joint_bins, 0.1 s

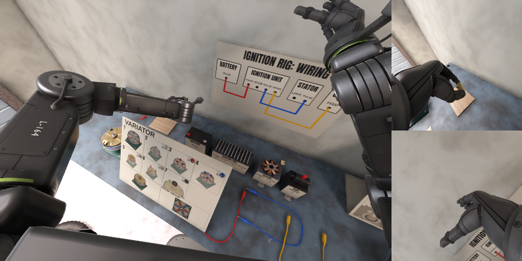R joints 49 41 -24 135 5 -74 140, 542 -178 588, 77 61 17, 61 -79 4, 81, tips 13 -10 103, 18 89 104, 3 90 105, -11 90 102, -24 88 86. L joints 89 26 -117 92 31 -80 143, 634 154 184, 44 -5 -90, -60 -76 -25, 8, tips 13 -24 104, 13 -52 105, 6 -37 53, -8 -35 47, -18 -35 43. Torso joints 862. Base. Camera 132 14 675, 61 7 -79, 12 -99 0

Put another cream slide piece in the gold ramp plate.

127 128 128 128 128 129 128 255 128 128 128 128 128 128 128 128 128 128 128 128 128 128 128 128 127 128 127 128 128 128 0 128 128 128 128 128 128 128 128 128 128 128 128 128 128 128 128 129 130 130
